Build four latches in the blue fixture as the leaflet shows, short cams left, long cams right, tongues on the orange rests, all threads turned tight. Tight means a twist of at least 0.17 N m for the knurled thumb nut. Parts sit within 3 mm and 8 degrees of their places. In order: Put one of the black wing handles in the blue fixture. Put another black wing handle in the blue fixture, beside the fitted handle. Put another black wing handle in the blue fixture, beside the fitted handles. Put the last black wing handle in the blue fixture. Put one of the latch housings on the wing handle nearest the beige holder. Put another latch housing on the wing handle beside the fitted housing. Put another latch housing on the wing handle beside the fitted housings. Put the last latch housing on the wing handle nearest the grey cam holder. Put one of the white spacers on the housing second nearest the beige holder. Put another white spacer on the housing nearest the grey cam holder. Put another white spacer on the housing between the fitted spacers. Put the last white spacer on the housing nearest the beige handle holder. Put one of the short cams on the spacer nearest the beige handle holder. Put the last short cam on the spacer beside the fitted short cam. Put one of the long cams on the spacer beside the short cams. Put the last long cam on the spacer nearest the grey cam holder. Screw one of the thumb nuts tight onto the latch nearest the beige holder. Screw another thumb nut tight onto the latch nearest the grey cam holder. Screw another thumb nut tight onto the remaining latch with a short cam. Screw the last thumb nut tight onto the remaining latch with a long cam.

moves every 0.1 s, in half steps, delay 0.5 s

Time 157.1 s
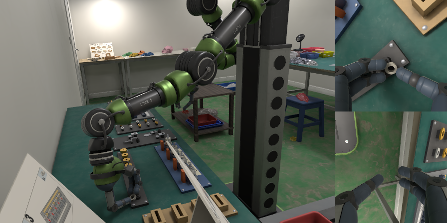C518 R514600574458588478422452460026t500478645i512521647m488521647e599543622 L469609397542588523460541418013t500515629i512485630m488486631e521529446

Lt500497498i500503498m500502498
Lt500495497i500504498m500502498
Lt500496498i500504499m500502499
Lm500501499
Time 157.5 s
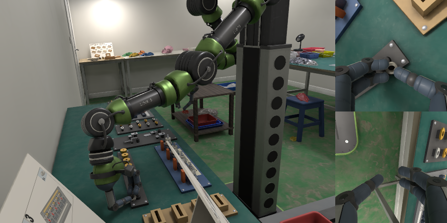C518 R514600574458588478422452460026t500478645i512521647m488521647e599543621 L469609397542588523460540418007t500513630i512488631m488490631e521529446

hold
hold
hold
hold
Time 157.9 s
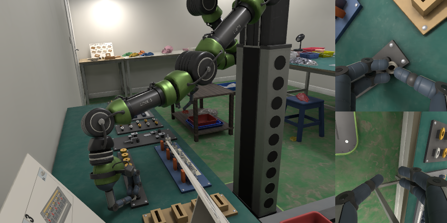C518 R514600574458588478422452460026t500478645i512521647m488521647e599543621 L469609397542588523460541418006t500513629i512488631m488492631e521529446

L502496501
L503478502
L503454502500498500500
L509420504499494502500
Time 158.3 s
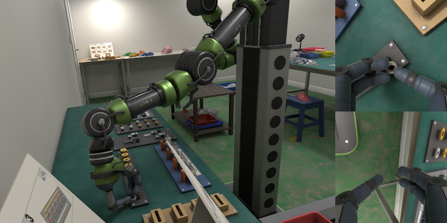C518 R514600574458588478422452460026t500478645i512521647m488521647e599543621 L469609397542588523460541418006t500513629i512488631m488492630e521529446

L519396508499490504500
L531382515496480509500i500505497
L546380522495472511500t500496498
L563388529490460515500
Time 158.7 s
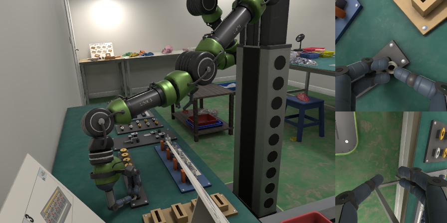C518 R514600574458588478422452460026t500478645i512521647m488521647e599543621 L469609397542588523460541418006t500513629i512488631m488492630e522529446

L577400537486450517500t500495498
L594422544480438518500
L605446552476428520500
L615480556470422518500
